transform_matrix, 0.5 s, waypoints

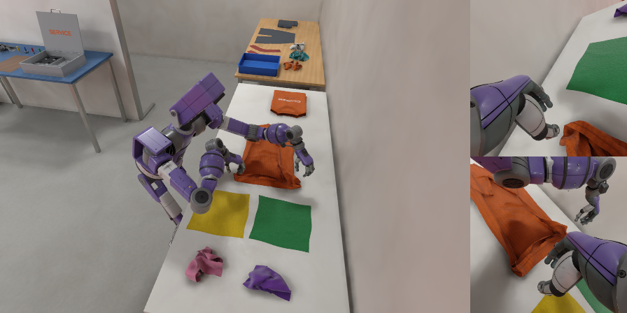R 324 107 923, 0 0 -100, 70 71 0, 36, tips 15 22 124, 21 72 126, 4 72 125, -13 72 121. L 635 295 922, 0 0 -100, -96 29 0, 35, tips 15 -22 124, 21 -72 125, 4 -72 126, -13 -73 121. Base. Camera 891 -806 1956, -40 64 -66, 84 54 2
right matrix: -0.712 0.703 0.000 0.324 0.703 0.712 0.001 0.107 0.000 0.001 -1.000 0.923; gripper: 0.036; thumb: 0.015 0.022 0.124; index: 0.021 0.072 0.126; middle: 0.004 0.072 0.125; ring: -0.013 0.072 0.121
left matrix: -0.288 -0.958 0.002 0.635 -0.958 0.288 -0.005 0.295 0.004 -0.004 -1.000 0.922; gripper: 0.035; thumb: 0.015 -0.022 0.124; index: 0.021 -0.072 0.125; middle: 0.004 -0.072 0.126; ring: -0.013 -0.073 0.121
base: 0.000 0.000 0.000

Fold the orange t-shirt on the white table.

right matrix: -0.806 0.591 -0.001 0.293 0.591 0.806 0.002 0.157 0.002 0.001 -1.000 0.883; thumb: 0.015 0.021 0.124; index: 0.021 0.073 0.125; middle: 0.004 0.072 0.126
left matrix: -0.312 -0.950 -0.001 0.633 -0.950 0.312 0.000 0.326 0.001 0.001 -1.000 0.883; gripper: 0.036; thumb: 0.015 -0.021 0.125
